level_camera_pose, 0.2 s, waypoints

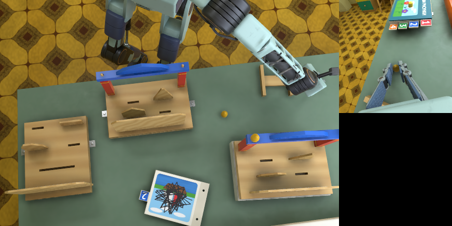R 548 1167 434, 55 77 32, 49 1 -87, 21. Camera 1194, 0 97 25, 100 0 0
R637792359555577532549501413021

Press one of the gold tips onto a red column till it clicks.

R635786359555577532549501413000
